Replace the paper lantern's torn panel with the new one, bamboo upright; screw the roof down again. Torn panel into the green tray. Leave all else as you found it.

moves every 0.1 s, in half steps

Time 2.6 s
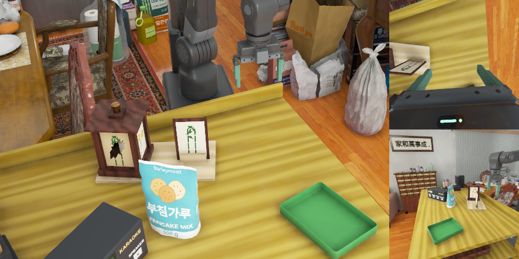C536 R538698572500600500599500516110e502618652

R498502496
R491500495500506500500
R479496494500518500500
R459490492500538500500
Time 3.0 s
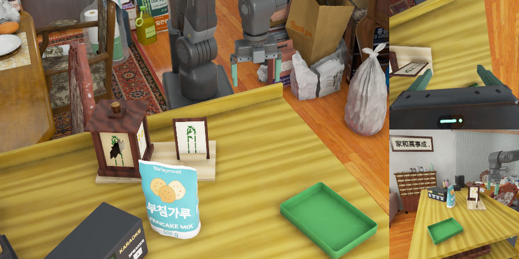C536 R535697572500600499600500506110e501618652

R436484489500560500500
R422480484502574500500
R414478483502582500500
R412476483500584500500
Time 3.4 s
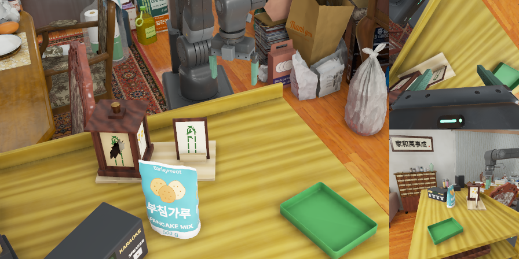C536 R518692569500600500587500451110e497617654

R412476483500584500497
R412478483500584502500
R410482483502586502495
R410486483500586500500
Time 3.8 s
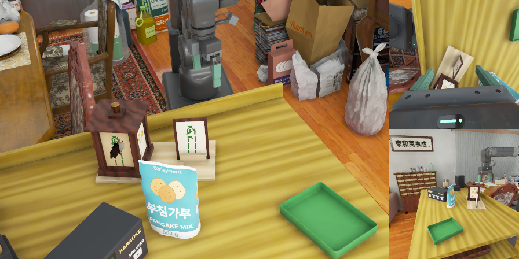C536 R499687566501600500540500408102e493617654

R410492483500584500492
R410494483500584502500
R408500482502584502492
R408502482500584502500
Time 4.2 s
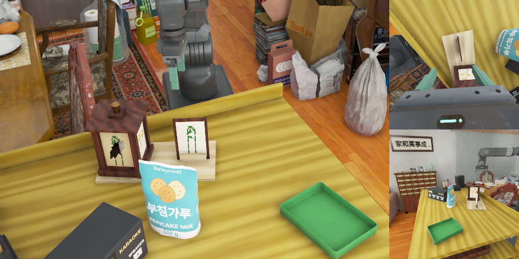C536 R479685562500600500477500403086e490618650

R408502484500586502492
R408502484500586500500
R408504482500584500492
R408504482500584502500
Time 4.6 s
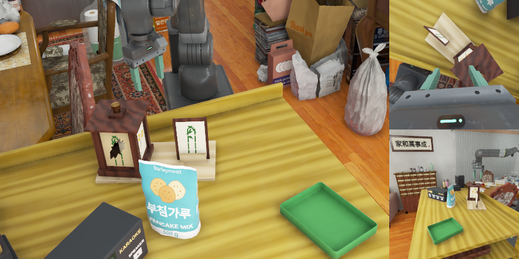C536 R459685559501600500423501436070e486619644

R408502484500584502493
R410504483500582500500
R414504485500578500497
R430504487500564502500
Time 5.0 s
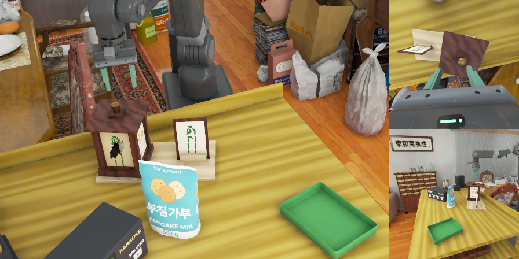C536 R442685557501600500401501485060e479622636

R453502489500542502500
R475502493500522500500
hold
R498502496500502500500
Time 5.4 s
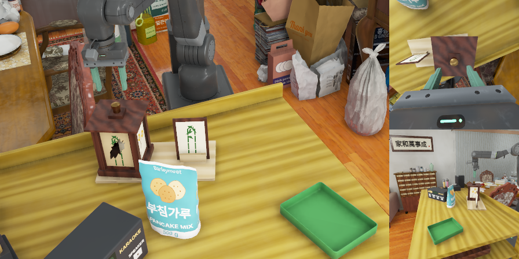C536 R436685556501600500400501506060e476623634

hold
R498504496500500500495
R498510498
R498522496502500500484
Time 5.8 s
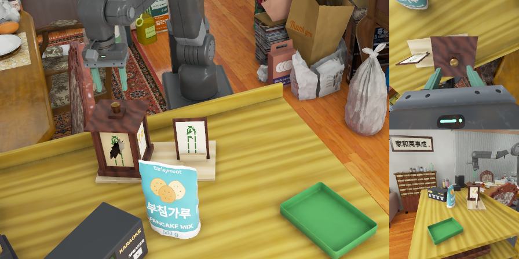C536 R436686556500600500400500506056e476623634

R498540496
R499556494500498502497
R500558496
R498550496500500500500
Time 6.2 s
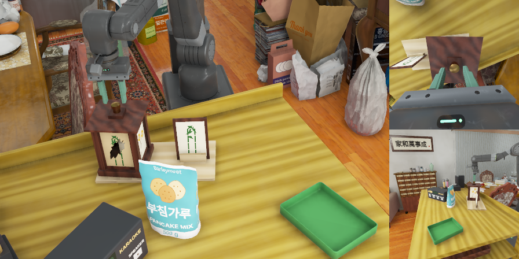C536 R436696555499600500400499505042e476624632

R498540496
R498534496
R498524498
hold
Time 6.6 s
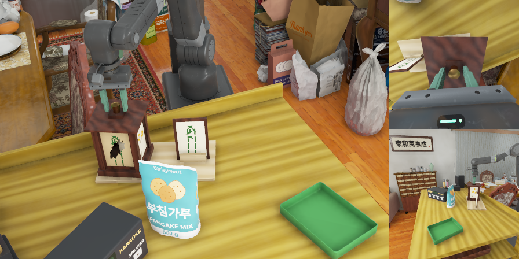C536 R436703556500600500400500506042e476625631

hold
R500502496500500500474
hold
R498502496
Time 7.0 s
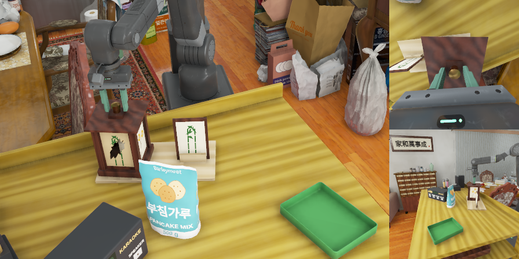C536 R436703555500600500400500506042e476624631

hold
hold
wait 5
R497504494
R497506492
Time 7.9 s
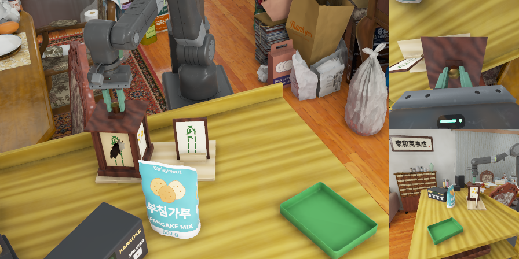C536 R436703555500600500400500506025e476625631

hold
hold
R497512494
R497516494500498500500
R497516494500484500500
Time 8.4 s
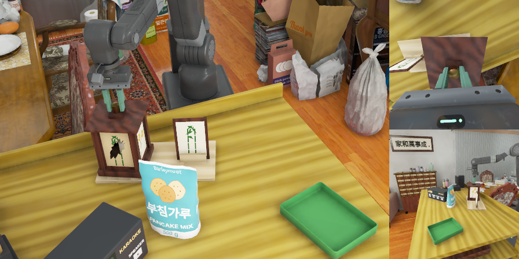C536 R436703555500600500400500506025e476625631

R497516494500468500500
R497516494500454500500
R497516494500444500500
R497516494500428500500
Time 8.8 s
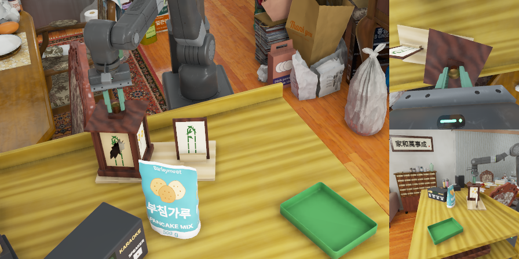C536 R436703555500600500403500474025e476625631

R497516494500422500500
R497516494500448500500
R497516494500480500500
hold
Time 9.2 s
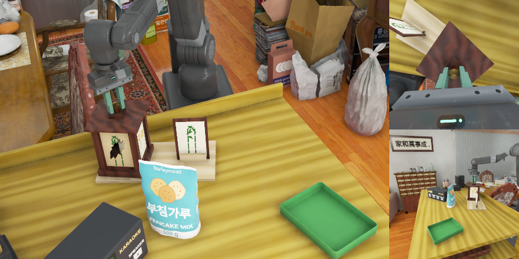C536 R436703555500600500420500440025e476625631

hold
R497516492500452500500
R495516492502406500500
R495516492500388500500
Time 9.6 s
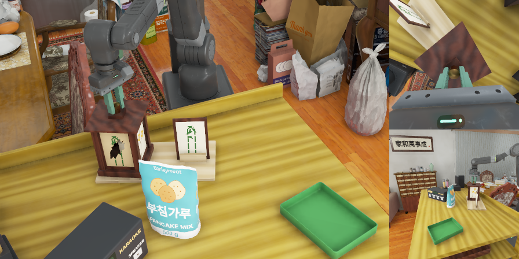C536 R436702555500600500445500417025e476625630

R495516494500386500500
R495516494500386500500
R497516492502386500500
R497516492502386500500
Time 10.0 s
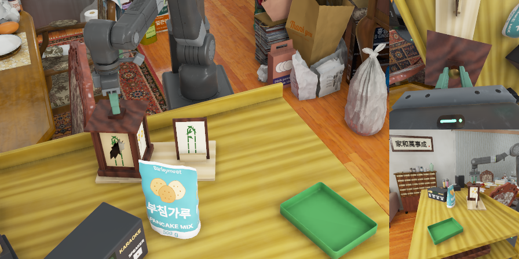C536 R436702555500600500526500403025e476625631

R495516494500386500500
R495516494500386500500
R497514492500386500500
R497514492502384500500
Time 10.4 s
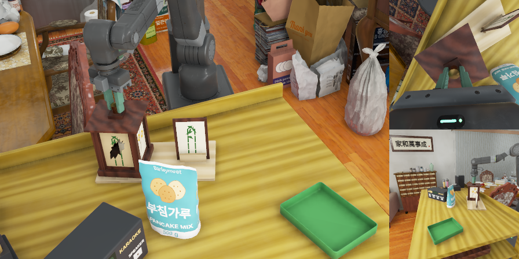C536 R436702555500600500589500455025e476625631

R497514494500384500500
R497514494500386500500
R497514494500386500500
R497514492500386500500
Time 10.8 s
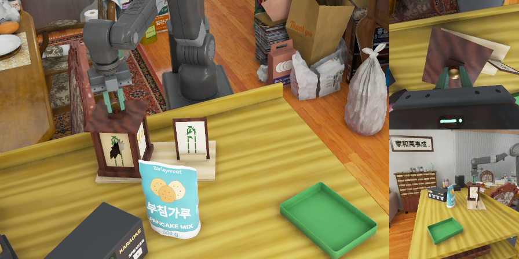C536 R436702555500600500592500538025e476625630

R497514494500386500500
R497514494500386500500
R497514494500386500500
R497512492500386500500
